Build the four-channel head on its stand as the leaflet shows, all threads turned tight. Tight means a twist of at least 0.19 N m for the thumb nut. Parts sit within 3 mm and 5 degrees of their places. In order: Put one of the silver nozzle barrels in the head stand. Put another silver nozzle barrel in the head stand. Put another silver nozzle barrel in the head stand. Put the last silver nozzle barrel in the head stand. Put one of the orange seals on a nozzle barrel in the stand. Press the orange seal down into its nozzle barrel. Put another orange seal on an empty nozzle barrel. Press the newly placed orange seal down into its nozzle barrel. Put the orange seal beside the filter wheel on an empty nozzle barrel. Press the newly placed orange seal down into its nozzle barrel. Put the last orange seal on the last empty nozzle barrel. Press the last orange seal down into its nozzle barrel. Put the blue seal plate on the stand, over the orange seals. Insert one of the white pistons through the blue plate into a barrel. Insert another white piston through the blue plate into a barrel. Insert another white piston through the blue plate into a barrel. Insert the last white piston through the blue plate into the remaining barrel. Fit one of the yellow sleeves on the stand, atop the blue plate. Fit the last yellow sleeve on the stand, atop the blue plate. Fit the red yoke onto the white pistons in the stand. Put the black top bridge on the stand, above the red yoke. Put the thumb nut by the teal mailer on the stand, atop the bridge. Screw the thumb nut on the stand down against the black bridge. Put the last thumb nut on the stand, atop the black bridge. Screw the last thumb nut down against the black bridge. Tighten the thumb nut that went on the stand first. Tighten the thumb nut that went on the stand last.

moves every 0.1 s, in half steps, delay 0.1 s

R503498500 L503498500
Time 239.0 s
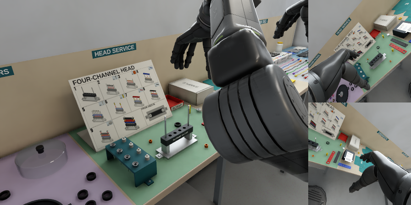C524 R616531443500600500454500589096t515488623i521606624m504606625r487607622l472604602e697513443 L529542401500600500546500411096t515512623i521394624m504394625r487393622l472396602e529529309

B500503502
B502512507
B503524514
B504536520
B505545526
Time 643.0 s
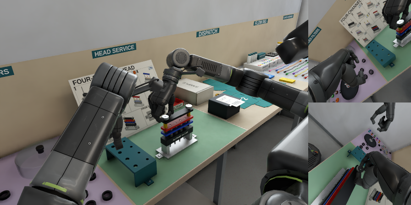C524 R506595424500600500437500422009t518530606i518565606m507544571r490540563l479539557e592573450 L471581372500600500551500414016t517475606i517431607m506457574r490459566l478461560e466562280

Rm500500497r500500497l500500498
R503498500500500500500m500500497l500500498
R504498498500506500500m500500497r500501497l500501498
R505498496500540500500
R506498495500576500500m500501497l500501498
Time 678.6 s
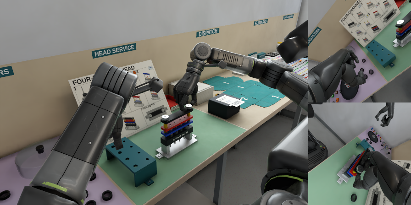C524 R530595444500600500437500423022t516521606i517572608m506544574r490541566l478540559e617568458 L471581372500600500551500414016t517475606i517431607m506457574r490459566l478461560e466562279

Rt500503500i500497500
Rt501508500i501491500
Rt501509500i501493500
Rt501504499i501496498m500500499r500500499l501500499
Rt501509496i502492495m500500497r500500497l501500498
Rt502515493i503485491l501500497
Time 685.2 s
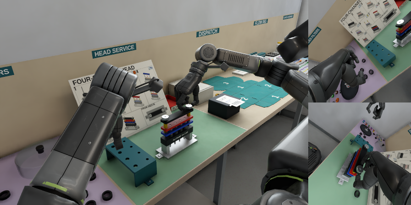C524 R530595444500600500423500436022t516521607i517573608m506543574r490540566l479539559e622566458 L471581372500600500551500414016t517475606i517431607m506457574r490459566l478461560e466562279

hold
hold
Rt500503500i500497500
Rt501508500i501492500
Rt501509500i501493500
Rt501504498i501496498m500500499r500500499l500500499
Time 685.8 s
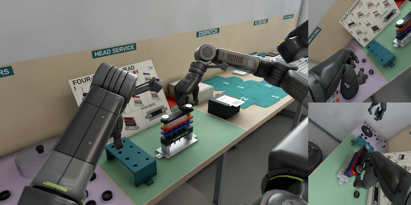C524 R530595444500600500424500435017t517524607i517570608m506543574r490540566l479539559e621566458 L471581372500600500551500414016t517475606i517431607m506457574r490459566l478461560e466562279

Rt501509496i502491495m500500497r500500497l500500498
Rt501514493i502486492l501500497
Ri502487494m500500497r500500497
Rt502515494i503486494m500500497r500500497l501501498
R502496497t502515494i503485494m500500497r500500497l501500498
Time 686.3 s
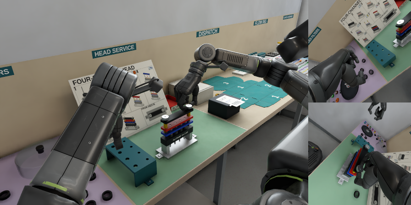C524 R530596445500600500424500435009t517530605i518565606m506543571r490540563l479539557e621566458 L471581372500600500551500414016t517475606i517431607m506457574r490459566l478461560e466562279

Rt502516493i503484493m500500497r500500497l500500498
Rt502517492i502483492m500500497r500500497l500500498
Ri502483491m500500497l500500498
R502498497500518500500m500500497r500501497l500501498
R502498497501550498500
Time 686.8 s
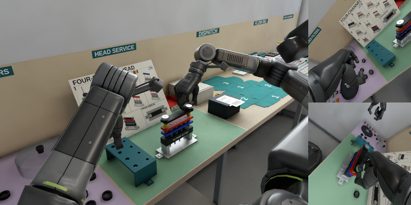C524 R530595445500600500424499435008t517531606i518564607m506543566r490540559l479540553e621566458 L471581372500600500551500414016t517475606i517431607m506457574r490459566l478461560e466562279

R505498496500558500500t503517491m500501498l500501499e540478499
R504498495499538502500
R502498497t506517491i503484492r500501499l500501499
hold
hold
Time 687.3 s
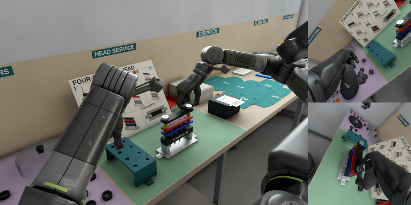C524 R530595444500600499408499460009t514530606i518564607m506544563r490541557l478541552e627564458 L471581372500600500551500414016t517475606i517431607m506457574r490459566l478461560e466562279

R501498498503534500500m500501499r500502499
R502498497501562498500
R502496497500554500500
hold
R501498498
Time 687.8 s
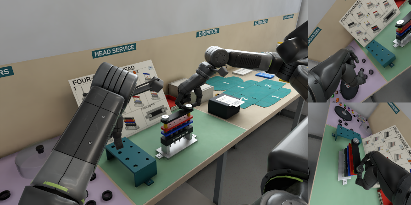C524 R531595444500600500401500487009t514530606i518564607m506545563r490543556l478542551e630561457 L471581372500600500551500414016t517475606i517431607m506457574r490459566l478461560e466562279

R501498498502502501500
Rt508518491
hold
R501498498500520500500
R501498496500552500500
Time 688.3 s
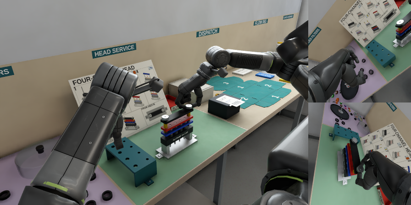C524 R531595444499600500401500489009t514530606i518564607m506545562r490543556l478542551e631560457 L471581372500600500551500414016t517475606i517431607m506457574r490459566l478461560e466562280

R501498496500560500500e500466493
R500496497500538500500
hold
R500498497
hold
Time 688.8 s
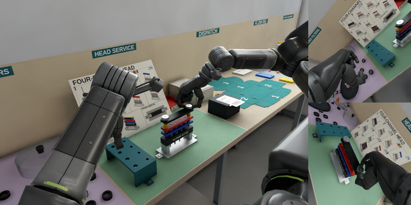C524 R531595444500600500402500520009t515530606i518564607m506545562r490543556l478542551e631556456 L471581372500600500551500414016t517475606i517431607m506457574r490459566l478461560e466562279

R500498497500506500500
R500498497500534500500
R498498496501560498500
R498496496501552498500
R498496496502526501500
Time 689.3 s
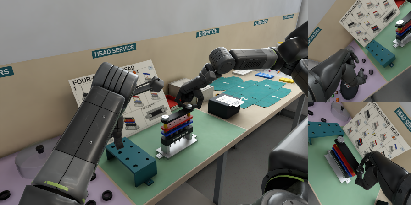C524 R531596444500600500410500543009t514530606i518563607m506545562r490543556l478542551e630554456 L471581372500600500551500414016t517475606i517431607m506457574r490459566l478461560e466562279

Rt509518491i502485493
hold
hold
R498498499
R498498499500518500500t510519490
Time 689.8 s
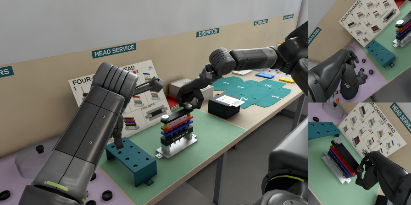C524 R531595444499600500412499548009t513530606i518564607m506545562r490543556l478542551e629552455 L471581372500600500551500414016t517475606i517431607m506457574r490459566l478461560e466562280

R498498499498544499500
R497498498500550500500e465472490
R494496491501530498500
hold
hold
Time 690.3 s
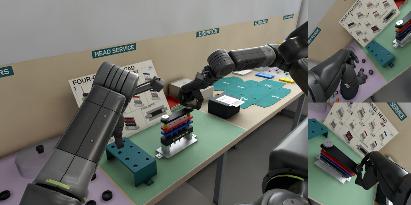C524 R532596445500600500427500568008t515531606i518563607m506545562r490543556l478542551e625549454 L471581372500600500551500414016t517475606i517431607m506457574r490459566l478461560e466562280

R493496493500502500500
Rt510518491i503487494
hold
R491498491501506498500
R491498491501528498500
R490498490500548500500
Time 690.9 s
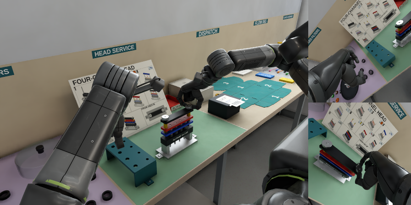C524 R532596445500600500429500571008t515531606i520563607m506545562r490543556l478542551e625549454 L471581372500600500551500414016t517475606i517431607m506457574r490459566l478461560e466562280

R490496490500542500500t510517491i500487493
Rt505515492i500487492
hold
R487496491t505513494i502489494
hold
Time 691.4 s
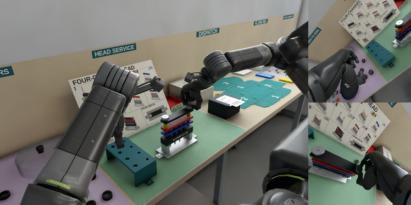C524 R532596445500600499447500585006t511532605i518561606m506545562r490543556l478542551e619546453 L471581372500600500551500414016t517475606i517431607m506457574r490459566l478461560e466562280

Rt504506498i501494498
R493496493t501500500i500499500
R494496495t501499500i500500499
Rt501497501i500500499
R495498496t502497499i500501499
Rt502497500i500502499
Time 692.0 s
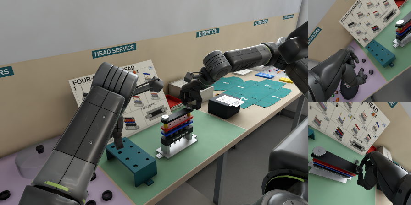C524 R531595445500600500446500584009t509531606i518563607m506545562r490543556l478542551e619546453 L471581372500600500551500414016t517475606i517431607m506457574r490459566l478461560e466562279

Rt504492499i499508500m500499504r500499504l500499503
Rt507491500i499509501m500498507
R501498498501490498500t508491500i499506501m500498508r500498507l501498506
R503498500500474500500t504498501m500499507l500499503
R504498501500452500500i500500501m500500505r499501503l500500503e539514508
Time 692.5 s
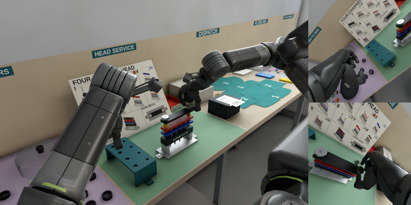C524 R530595444500600500445500583023t516520606i517572607m506543569r490541560l478540555e619546453 L470581372500600500551500414016t517475606i517431607m506457574r490459566l478461560e466562279

R504498501500430500500t499502500r500500502l500500502
R503498500500416500500r500500502
R500498500499410502500r500499502
R500498500500408503500l501500501
R500498500502408501500e513538509
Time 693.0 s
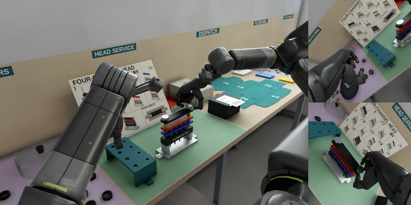C524 R531595444501600500408501539022t516521606i517572608m506543574r490541565l478540558e629553456 L471581372500600500551500414016t517475606i517431607m506457574r490459566l478461560e466562280

R500498500502410501500r500500501
R501496498500410500500l500499501
R501498498500418500500
R500498500499438502500
R501500498502460501500e477506501
